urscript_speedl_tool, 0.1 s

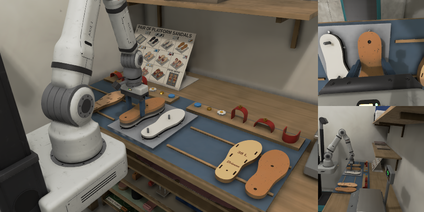R -114 567 1011, 0 100 0, -79 0 61, 59. Base. Camera 1390, -2 48 88, 100 3 0

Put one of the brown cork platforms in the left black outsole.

speedl(in_tool([0.000, 0.000, 0.029, 0.00, 0.00, 0.00]), a=5)
rq_move(140)
set_base([0.000, 0.000, 0.00])
